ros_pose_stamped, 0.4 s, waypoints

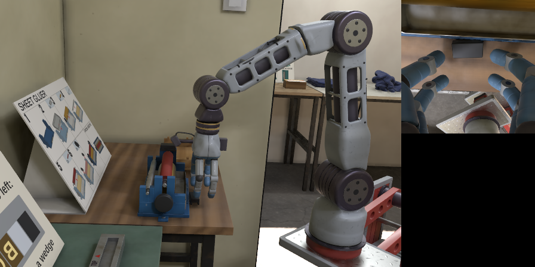R 693 -183 42, 2 -2 -100, -55 -84 0, 55, tips 18 -36 147, 18 35 146, -18 36 147, -18 -35 147. Base. Camera 1342 547 454, -63 -73 -27, -76 64 5
pose: {position: {x: 0.6932, y: -0.1827, z: 0.0418}, orientation: {x: 0.959, y: -0.284, z: 0.012, w: 0.005}}
gripper: {position: 0.0555}
thumb: {thumb_x: 0.0183, thumb_y: -0.0361, thumb_z: 0.1466}
index: {index_x: 0.0184, index_y: 0.0354, index_z: 0.1464}
middle: {middle_x: -0.0184, middle_y: 0.0356, middle_z: 0.1467}
ring: {ring_x: -0.0184, ring_y: -0.0355, ring_z: 0.1466}
base: {forward: 0.0000, left: 0.0000, turn_left: 0.000}

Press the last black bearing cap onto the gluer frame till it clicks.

pose: {position: {x: 0.6937, y: -0.1830, z: 0.0222}, orientation: {x: 0.959, y: -0.284, z: 0.014, w: 0.005}}
gripper: {position: 0.0560}
thumb: {thumb_x: 0.0183, thumb_y: -0.0363, thumb_z: 0.1466}
index: {index_x: 0.0184, index_y: 0.0358, index_z: 0.1464}
ring: {ring_x: -0.0184, ring_y: -0.0356, ring_z: 0.1466}
base: {forward: 0.0000, left: -0.0001, turn_left: 0.000}
